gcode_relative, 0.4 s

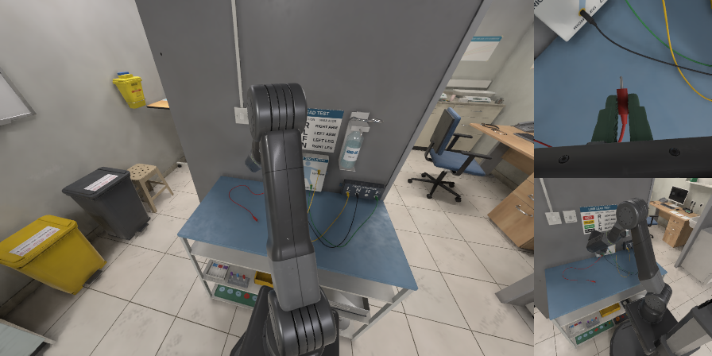R 587 160 192, 33 -26 -91, -60 -80 1, 11. Base. Camera -86 28 737, 76 24 -60, 31 -95 0

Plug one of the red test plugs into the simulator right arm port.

G91 G1 X63.5 Y-23.4 Z6.9 A0.2 B0.2 C27.2 S0.4
